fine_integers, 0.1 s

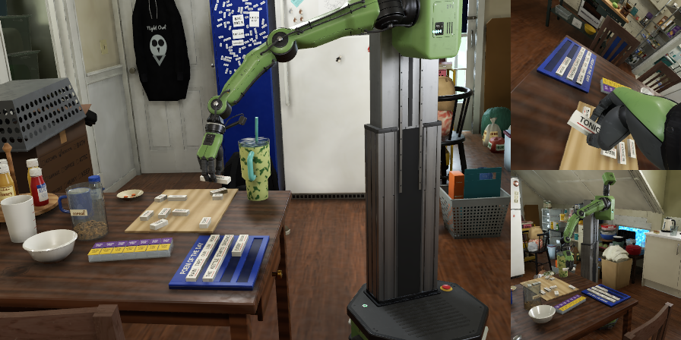R 17 -747 150, -16 6 -99, 74 -65 -16, 21, tips 15 29 125, 23 64 125, 6 65 125, -10 43 56. Base. Camera 1682 -1031 653, -93 23 -28, 26 96 -7
1688,-74731,14961,-27416,-12507,1843,2122,1463,2851,12462,2318,6449,12525,614,6496,12530,-992,4327,5557,0,0,0

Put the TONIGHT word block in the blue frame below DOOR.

1581,-74775,14915,-27413,-12507,1822,632,1639,4252,12072,2214,5642,12278,603,5860,12334,-989,4283,5596,5219,-182,-721
